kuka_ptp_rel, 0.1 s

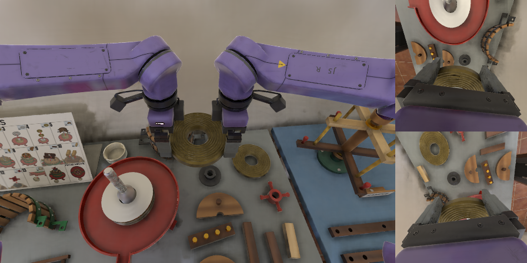R joints 114 35 82 111 75 109 129, 420 -78 362, 0 -1 -100, -100 -1 0, 94. L joints 124 33 71 111 86 99 131, 422 78 362, 1 2 -100, 100 0 1, 94. Torso joints 801. Base. Head 0 52. Camera 125 0 760, 62 0 -79, 0 -100 0

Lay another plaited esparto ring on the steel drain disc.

SET_base({forward 0.6, left 0.0, turn_left 0.61})
